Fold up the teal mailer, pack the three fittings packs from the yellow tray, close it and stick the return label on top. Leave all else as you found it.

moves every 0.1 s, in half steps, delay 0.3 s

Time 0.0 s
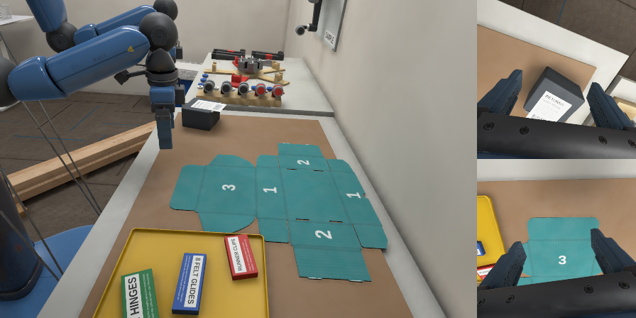C532 R461582412500600500486500599094e387545391 L444582510500600500486500599094e368546495

hold
B502499499
B507498495
B514496490
B521494485
B527492481
B531491478
B533491477
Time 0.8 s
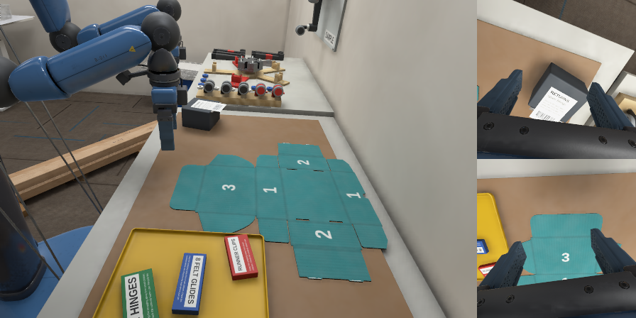C532 R465582408501600500488500599094e391545388 L451582506501600500488500599094e376546493

B533491476
B531490477
B529491479
B525492481
B521494484
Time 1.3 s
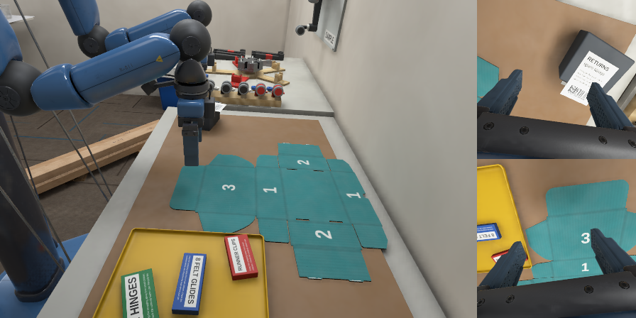C532 R483583392500600500498500600094e405545381 L478583491500600500498500600094e399546486

B515496489
B508498495
hold
hold
hold
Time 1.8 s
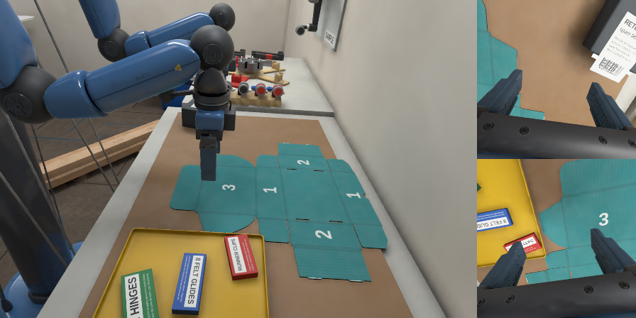C532 R490583384500600500502500600094e413545376 L490583483500600500502500600094e412546482

hold
hold
hold
R502506500 L502506500 B500500500
R498516500e500518500 L498518500e500518500
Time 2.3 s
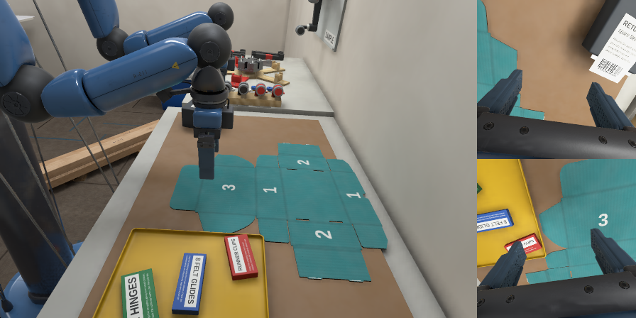C532 R489582385500600500502500600094e412545376 L488582484500600500502500600094e411546482

R496532500e500536500 L496532500e500536500
R498540500e500544500 L498540500e500544500
R502540500e500542500 L502540500e500542500
R502532500e502536500 L502532500e502536500
R500514500 L500514500
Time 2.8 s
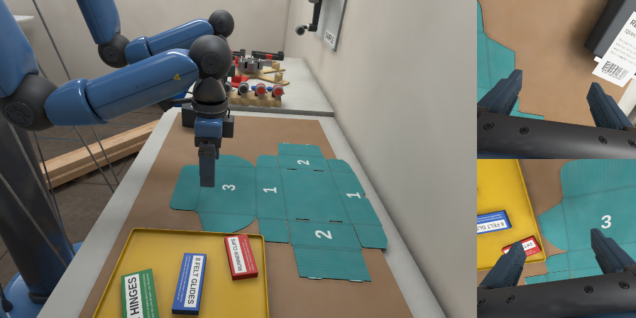C532 R489589385500600500502500600094e412551376 L488589484500600500502500600094e411552482

R500502500
hold
hold
hold
hold
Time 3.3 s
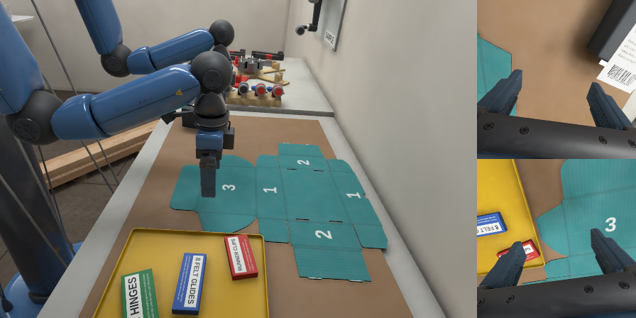C532 R489593385500600500502500600094e412556376 L488593484500600500502500600094e412557482

hold
hold
hold
hold
R490514490500500486460 L500500500
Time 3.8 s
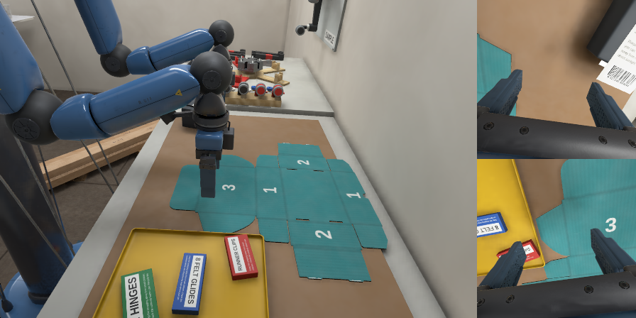C532 R489593385500600500502500600094e412556376 L488593484500600500502500600094e411557482

R481530477499500470460
R471544467499502458460
R467552463499502452460
R477554475499500466460
R490554490498500486460
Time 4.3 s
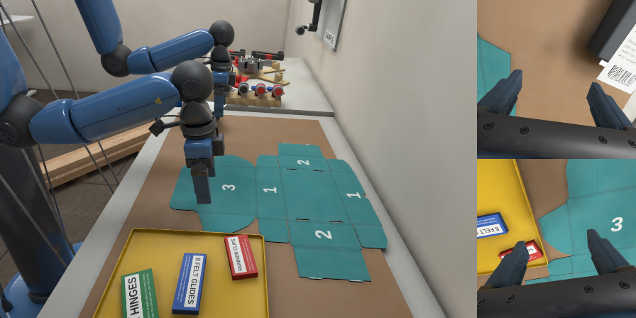C532 R486599381519598500503500600070e396558374 L489593484500600500502500600094e411557482

R500558498500500496460
R502556500 L504502500500500500460
R500542500 L502500500500500500460
R498526496 L502500496500500500460
R496512488 L513502478498500500500
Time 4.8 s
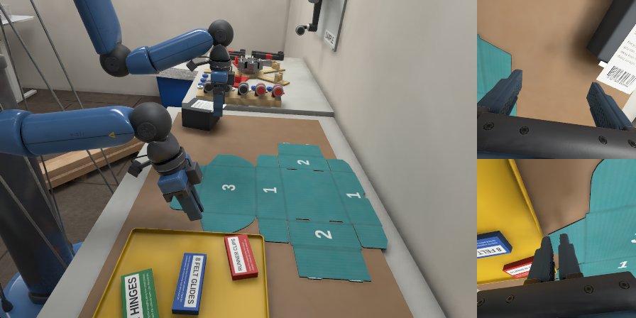C532 R483615377534594499503500600000e382558373 L489593484500600500502500600094e411557482

R499504480 L529506457494500498500
R499502470 L550512433490500498460
R499500464 L564516416488500498460
R499500462 L570516406488500496460
R499500462 L570516404486500496465
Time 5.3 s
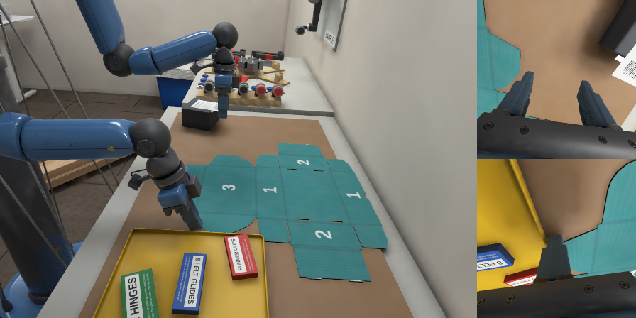C532 R482618373535594499503500600000e382558373 L495595475501600496502504600050e417555480

R499500470 L570516404486500496500
R499496480 L571514404486500496500
R500482494 L571514404486500496500
R500466504 L568518408486500496500
R500456508 L556526423488500496500
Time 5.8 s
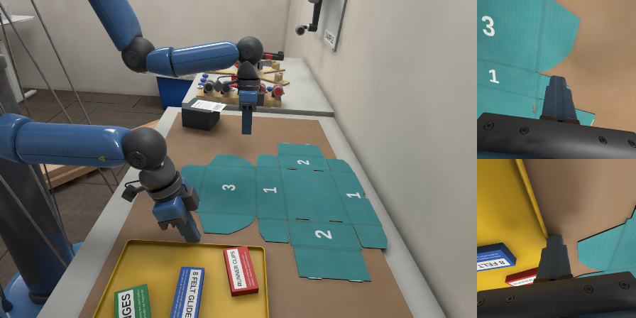C532 R482618364534594500503499600000e382558374 L514600449504599484503516599000e434548473

R500452510 L541534445492500496500
R500448506 L523546471
R504446502 L508554490
R520454501500500504500 L500552500
R540464499500500510500 L500544502
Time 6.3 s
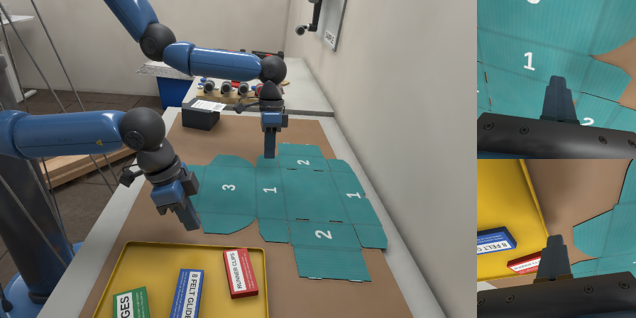C532 R482606366534594499503500600000e382558374 L527608431506597476503524597000e448538466

R570482498500500518500 L500538502
R596496496499500522500 L502530500
R608502497501500524500 L502522500
R610500497501500526500 L500514500
R606502497501500524500
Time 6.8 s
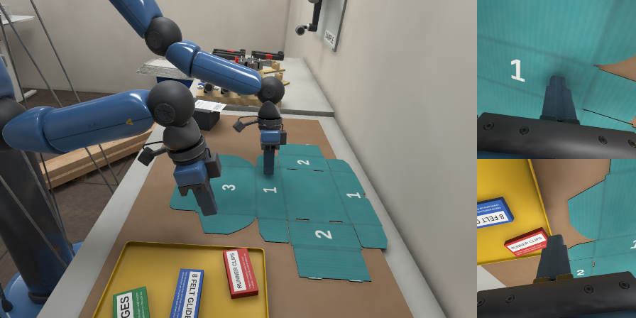C532 R497599366523597499503500600000e405557372 L527620431506597476503524597000e452535465

R596508496501500522500
R572522498500500516500
R548536497500500510500
R522548499
R506552500
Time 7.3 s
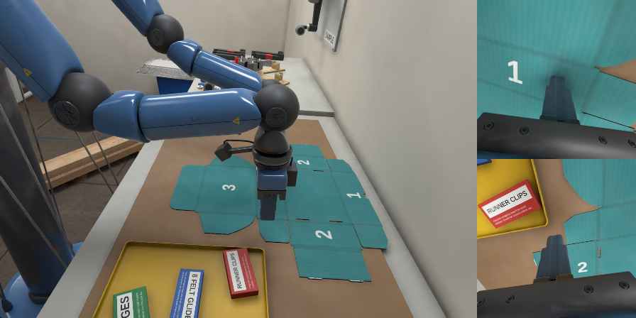C532 R523601365502600500503500600000e442542370 L527620431506597476503524597000e453534465

R500544500
R502528500 L500514500
R502514500
R502506500
hold
